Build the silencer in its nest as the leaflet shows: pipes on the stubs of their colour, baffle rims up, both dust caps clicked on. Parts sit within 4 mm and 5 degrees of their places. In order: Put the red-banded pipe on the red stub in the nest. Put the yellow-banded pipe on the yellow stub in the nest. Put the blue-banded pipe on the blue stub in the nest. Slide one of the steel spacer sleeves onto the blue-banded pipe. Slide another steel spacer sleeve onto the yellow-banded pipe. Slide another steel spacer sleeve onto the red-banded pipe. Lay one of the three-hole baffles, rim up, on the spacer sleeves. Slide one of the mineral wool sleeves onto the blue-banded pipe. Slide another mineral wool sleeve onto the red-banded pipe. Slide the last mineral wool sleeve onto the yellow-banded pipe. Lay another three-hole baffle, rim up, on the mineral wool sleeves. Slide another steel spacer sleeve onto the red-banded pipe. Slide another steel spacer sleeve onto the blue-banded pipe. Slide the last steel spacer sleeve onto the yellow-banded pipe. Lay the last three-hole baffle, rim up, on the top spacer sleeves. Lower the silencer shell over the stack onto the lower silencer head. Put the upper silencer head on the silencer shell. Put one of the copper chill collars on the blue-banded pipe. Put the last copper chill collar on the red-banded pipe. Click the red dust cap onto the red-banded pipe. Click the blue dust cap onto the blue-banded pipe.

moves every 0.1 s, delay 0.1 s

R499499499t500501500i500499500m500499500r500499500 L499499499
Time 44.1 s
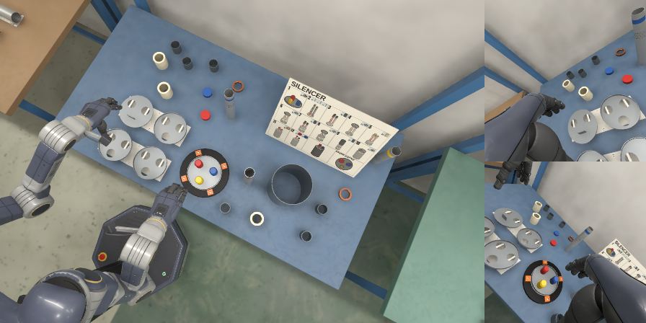C580 R443734258500600500525500597096t515488623i521606624m504606625r487607622l472604602e417747196 L391740327500600500475500403096t515512623i521394624m504394625r487393622l472396602e336735262

R507500503t500509501i500491501m500491500r500491500l500493504 L492499501501498498500
R519502509t500512501i500487501m500488500r500488500l500491505e523496498 L481497504501495496500
R532502514t500515501i500486501m500488500r500488500l501491504 L470496508501491493500
R541502519501499500500t500513500i500488500m500488500r500488500l501490504 L462496510502488491500
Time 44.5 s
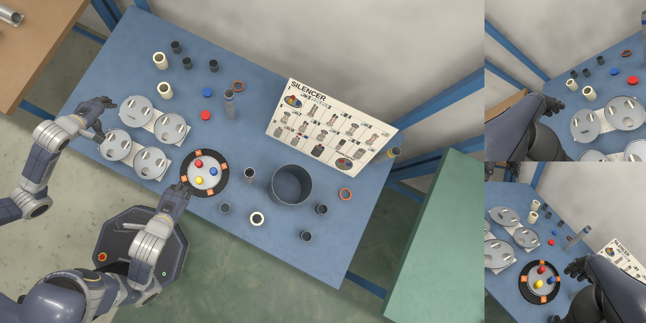C580 R449735260500600500525501597082t515498624i521594625m504596625r488596622l472597606e423746195 L386739328504600501480502402096t515512623i521394624m504394625r487393622l472396602e334737261

R546503521501499500500t500511500i500490500m500488500r500488500l500492502 L457496511502487490500
R547503521t500507500i500497500m500497500r500493500l500493502 L456495511502487490500
R547503521501499500500t501523497i500489499m500494499r500496500l500496500 L456495511503487490500
R547503521t500506500i500497500m500498500r500499500l500498500 L456496512503487490500
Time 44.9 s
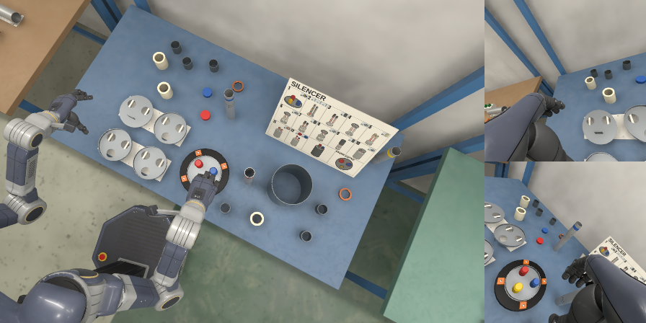C580 R470737270499600500524501597059t515511624i521584626m504586625r488584622l472587609e441740194 L368737334519598507501507400096t515512623i521394624m504394625r487393622l472396602e326741257

R547503521t501518497i500489499m500491499e531481507 L456496512502486490500
R547504521501499499500t499488501i500505500m500500501e530479509 L456495511502486490500
R546504521i500505500m500501500 L456495511503487490500
R544503520 L456496511503487490500
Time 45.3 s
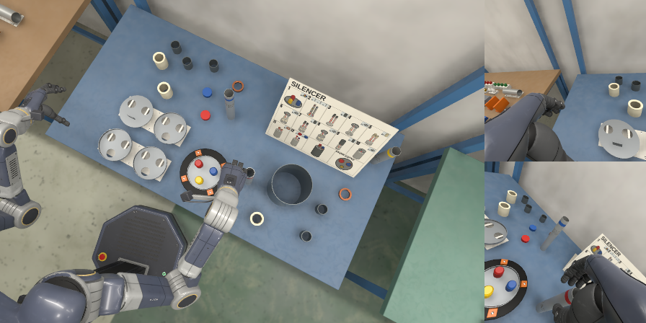C580 R491738280498600500522500598045t515520624i521578625m504581625r488584622l472585609e456731198 L350735340532593516523509403096t515512623i521394624m504394625r487393622l472396602e321744253

R536502516t500495500m500501500 L456496511502487490500
R527502511500499499500 L456496511502487490500
R516502506 L457496511503486490500
R505500502 L457495510503486490500
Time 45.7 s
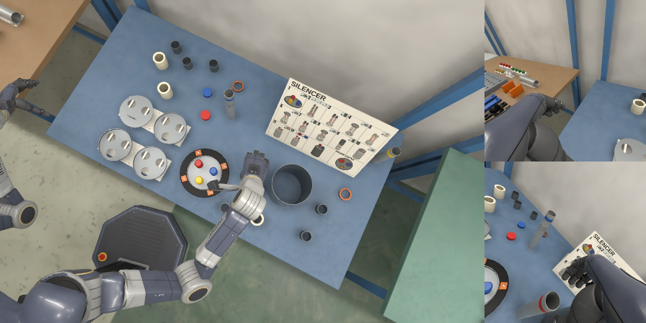C580 R506739287498600500521501598057t515511624i521582625m504583625r488584622l472585609e464723204 L331733346542587527543507410096t515512623i521394624m504394625r487393622l472396602e317745251

L458496510502487490500
L460496510502488490500
L467497508502490492500
L476498506502492495500
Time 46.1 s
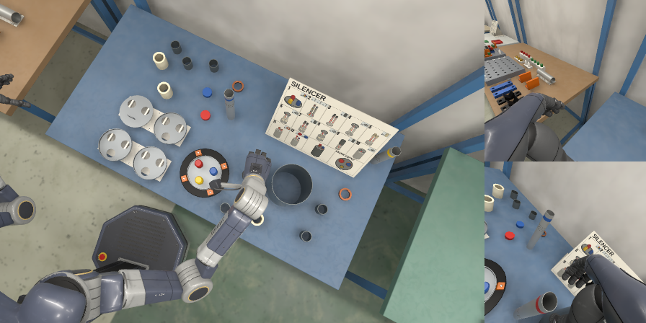C580 R507739287499600500521500598057t515511624i521582625m504583625r488584622l472585609e465722205 L313731351548579538560502420096t515512623i521394624m504394625r487393622l472396602e316744253

L486498503501495497500
L494499500
hold
hold
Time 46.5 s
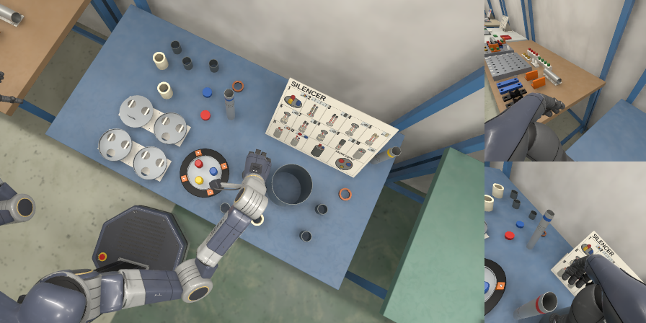C580 R507740287499600500521500598057t515511624i521582625m504583625r488584622l472585609e465722204 L309731353549577542565500424096t515512623i521394624m504394625r487393622l472396602e315744254

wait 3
R498499498
R498498498 L498499498
hold
L498500499
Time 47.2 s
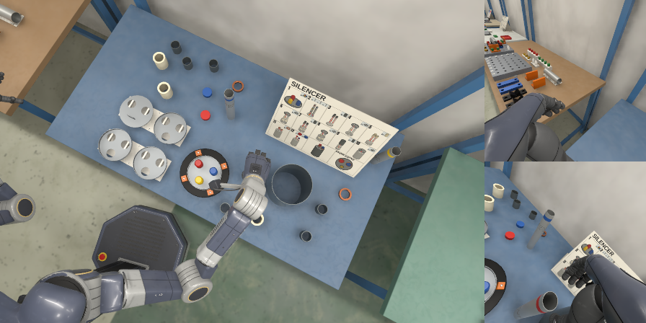C580 R507739287499600500521500598057t515511624i521582625m504583625r488584622l472585609e465723204 L309731352549577542565500424096t515512623i521394624m504394625r487393622l472396602e315744254

hold
R499502500
R499513500
R498524499
R498529499501500501500
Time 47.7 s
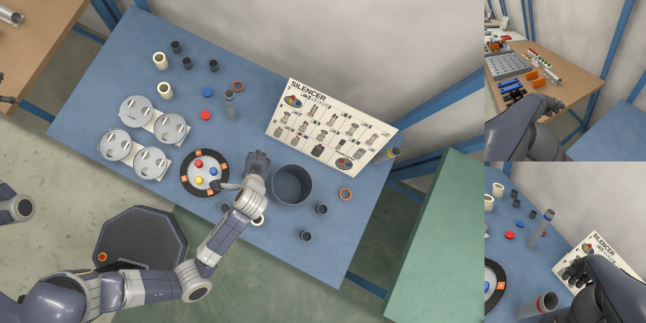C580 R507742287499600500521500598057t515511624i521582625m504583625r488584622l472585609e464724204 L308731352549577542565500424096t515512623i521394624m504394625r487393622l472396602e315744254

R499528499e491508497
R499522499
R499515499
R499507500
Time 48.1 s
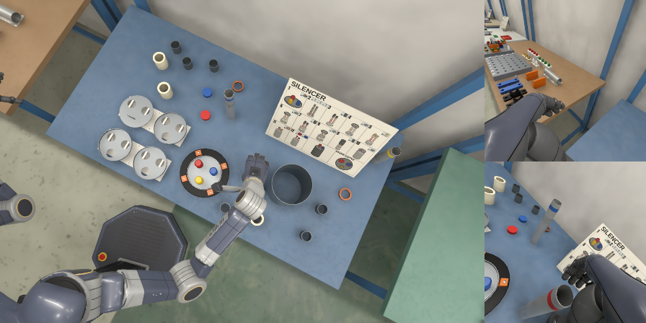C580 R506754287498600501521500598057t515511624i521582625m504583625r488584622l472585609e460728203 L308731352549577542565500424096t515512623i521394624m504394625r487393622l472396602e315744254

R498501500
hold
hold
Rt500506500i500495500m500495500r500495500l500495500
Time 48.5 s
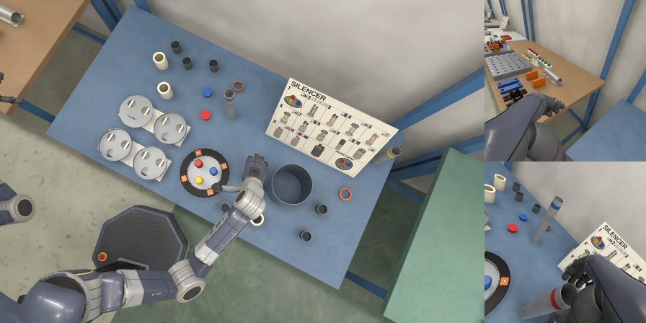C580 R506756287498600501521500598057t515511624i521582625m504583625r488584622l472585609e459728203 L308731352549577542565500424096t515512623i521394624m504394625r487393622l472396602e315744254

Rt500513500i500488500m500488500r500488500l500488500
Ri500488500m500488500r500488500l500488500
Rt500511500i500488500m500488500r500488500l500489500
Rt501502500i500499500m500499500r500494500l500495500
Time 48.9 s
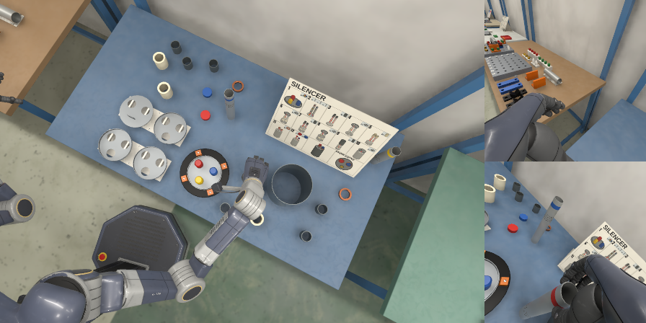C580 R506756287498600501521500598034t515522624i521571625m504571625r488572622l472573609e459728203 L308731352549577542565500424096t515512623i521394624m504394625r487393622l472396602e315744254

Rt501511498i500495499m500499499r500496500l500496500
Rt502522493i499490497m500497498
Rt502526491i499486496m500493497
Rt502523492
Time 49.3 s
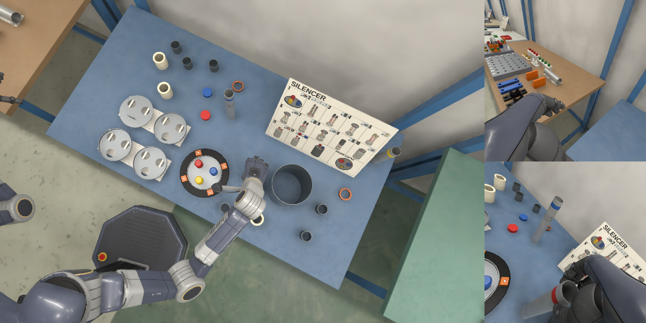C580 R506756287498600501521500598029t515526624i521571626m504570625r488566622l472568609e459728203 L308731352549577542565500424096t515512623i521394624m504394625r487393622l472396602e315744254

Rt502524492i500481495m501490497r500497500l500497500
hold
Rt502520494i499484496m501491498
Rt501516496i498488497m500493498
R499496499
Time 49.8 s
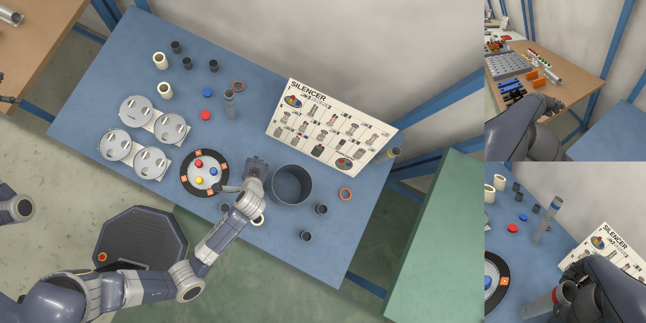C580 R506756287498600501521500598029t515526624i522569625m504570625r488564622l472565609e459728203 L308731352549577542565500424096t515512623i521394624m504394625r487393622l472396602e315744254

R498485500
R494473501t502519495i500487497
R479469506t502522493i500486496m501493498
R464470510500499499500t503525492i500484496m501492498
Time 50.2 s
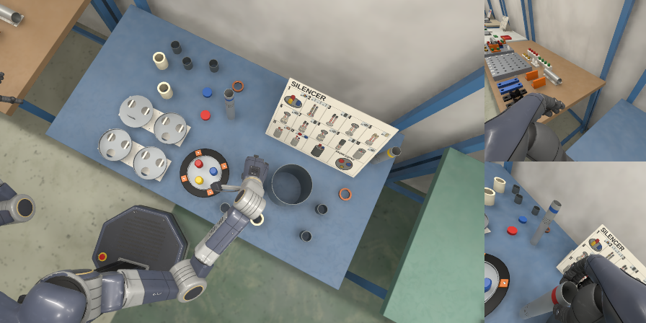C580 R506751287498600501521500598029t515525624i521569625m504569625r488563622l472565609e460727203 L309731352549577542565500424096t515512623i521394624m504394625r487393622l472396602e315744254

R456473513499497500500t503526491i499484495e501499505
R454476514m500491497e502498507
R453481514500498500500t503525492e500501510
R453486514500497500500e498503511
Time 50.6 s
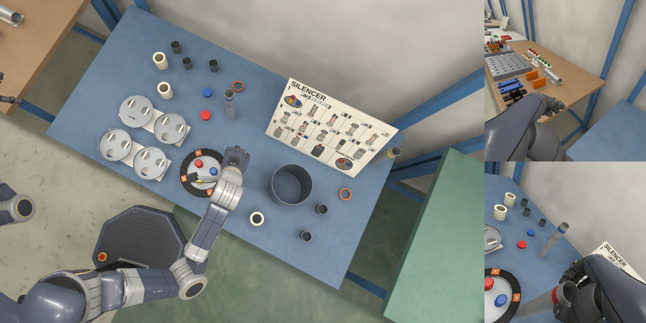C580 R488739293498600500519500598028t515526624i522569625m504570626r488563622l472565609e460727206 L308731352549577542565500424096t515512623i521394624m504394625r487393622l472396602e315744254

R452491515500497500500e496503513
R451495515500498500500e495503514
R453499513500498501500e494504513
R460502511500498501500e494504511
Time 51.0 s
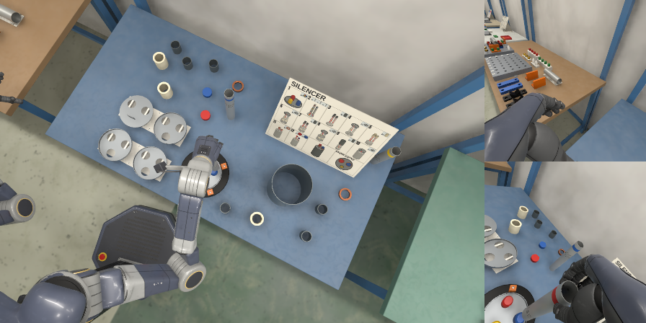C580 R467736300499600500515500599028t515526624i522569625m503569625r488563622l472565609e458729211 L308731352549577542565500424096t515512623i521394624m504394625r487393622l472396602e315744254

R475507507e493505506
R489511503500499500500e493506500
R497507500e496504498
Re500501499
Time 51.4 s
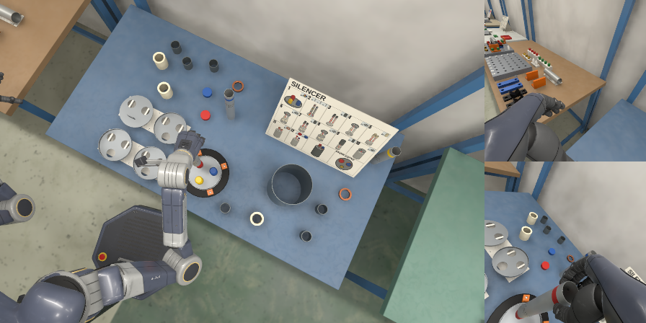C580 R455739304498600500513500599028t515526624i522569625m503569625r488563622l472565609e455731214 L308731352549577542565500424096t515512623i521394624m504394625r487393622l472396602e315744254

hold
hold
R499500498501500500500
R499501497502500500500
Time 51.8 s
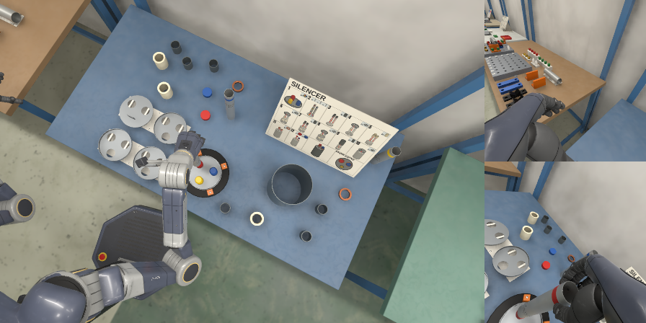C580 R455740304498600500513500599028t515526624i522569625m503569625r488563622l472565609e455731213 L308731352549577542565500424096t515512623i521394624m504394625r487393622l472396602e315744254

R498501496502500501500
R498502496
R499505497
R499507498
